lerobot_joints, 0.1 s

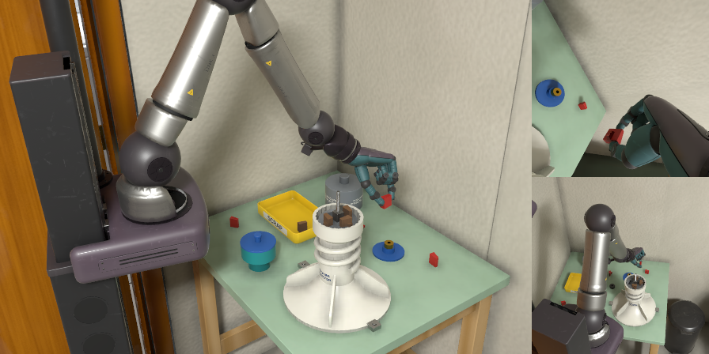R joints -12 33 -6 119 34 -23 -59, 564 0 868, 23 -47 -85, 94 35 6, 9, tips 15 30 124, 15 64 125, 7 44 63, -10 41 57, -22 41 52. Torso joints 647. Base. Camera -4 -1044 1577, 24 84 -48, 96 -29 -4
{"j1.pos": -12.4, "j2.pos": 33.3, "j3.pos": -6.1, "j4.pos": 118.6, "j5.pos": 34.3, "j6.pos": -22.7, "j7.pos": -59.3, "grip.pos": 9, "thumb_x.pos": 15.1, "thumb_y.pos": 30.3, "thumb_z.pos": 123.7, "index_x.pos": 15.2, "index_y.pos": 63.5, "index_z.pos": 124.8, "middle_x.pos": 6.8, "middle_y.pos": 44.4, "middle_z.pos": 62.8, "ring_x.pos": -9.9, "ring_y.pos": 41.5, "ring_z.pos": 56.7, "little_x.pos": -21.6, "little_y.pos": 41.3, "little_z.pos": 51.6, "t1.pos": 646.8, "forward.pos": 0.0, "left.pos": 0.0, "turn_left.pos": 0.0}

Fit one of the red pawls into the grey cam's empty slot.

{"j1.pos": -23.9, "j2.pos": 20.2, "j3.pos": -12.7, "j4.pos": 129.2, "j5.pos": 51.2, "j6.pos": -20.9, "j7.pos": -71.4, "grip.pos": 0, "thumb_x.pos": 16.4, "thumb_y.pos": 47.8, "thumb_z.pos": 118.2, "index_x.pos": 18.4, "index_y.pos": 45.6, "index_z.pos": 118.8, "middle_x.pos": 6.7, "middle_y.pos": 44.3, "middle_z.pos": 62.7, "ring_x.pos": -10.3, "ring_y.pos": 42.8, "ring_z.pos": 55.9, "little_x.pos": -21.4, "little_y.pos": 41.8, "little_z.pos": 51.0, "t1.pos": 646.4, "forward.pos": -0.1, "left.pos": 0.1, "turn_left.pos": 0.0}
